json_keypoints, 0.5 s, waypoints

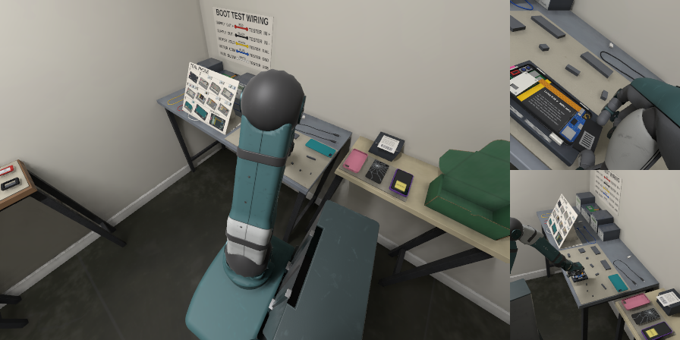R 188 -471 915, 20 -3 -98, -4 -100 3, 23, tips 17 20 107, 17 72 108, 6 44 68. Base. Head -59 50. Camera -21 107 1540, 33 -55 -77, -86 -51 0
{"arm": {"points": [164.0, -466.6, 1032.1, 188.5, -449.3, 914.0, 187.0, -492.0, 915.1], "thumb": [16.7, 20.3, 106.8], "index": [16.6, 72.3, 108.1], "middle": [6.3, 43.8, 67.6]}, "base": [0.0, 0.0, 0.000], "head": [-1.035, 0.874]}

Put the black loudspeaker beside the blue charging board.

{"arm": {"points": [163.3, -466.7, 1031.7, 187.4, -451.5, 913.5, 185.9, -490.3, 914.6], "thumb": [16.6, 22.3, 105.9], "index": [16.9, 68.4, 106.8], "middle": [6.3, 43.8, 67.8]}, "base": [47.6, -1.9, -0.082], "head": [-1.033, 0.875]}
